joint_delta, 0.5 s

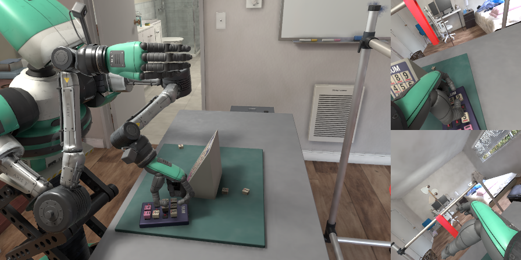R joints 64 2 -25 133 5 -90 99, 498 8 440, 55 83 -13, 84 -53 15, 96, tips 15 -12 123, 21 106 124, 4 106 125, -13 107 122, -28 104 102. L joints 103 16 -99 107 50 -92 128, 506 -50 56, 13 -21 -97, -86 -51 -1, 12, tips 17 -27 107, 17 -65 108, 7 -44 68, -10 -41 60, -22 -40 54. Torso joints 177. Camera 837 -592 575, -39 81 -43, 91 42 -4

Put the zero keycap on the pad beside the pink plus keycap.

R500500500500500500500500 L522567518465513660302499t500499500i500499500m500500506r500500503l500500503
